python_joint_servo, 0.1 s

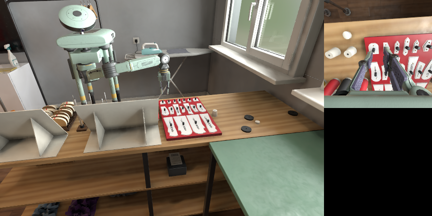R joints -35 108 -91 71 -73 94 -71, 416 580 110, 0 0 -100, 4 100 0, 28. Torso joints 551. Base. Camera 1655 455 666, -87 7 -49, 10 99 -4
arm.servo_j([-0.612, 1.879, -1.595, 1.242, -1.272, 1.643, -1.238])
arm.gripper.move(0.028)
torso.move(0.551)
base.move(0.000, 0.000, 0.000)

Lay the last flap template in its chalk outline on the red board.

arm.servo_j([-0.519, 1.931, -1.535, 1.393, -1.219, 1.666, -1.165])
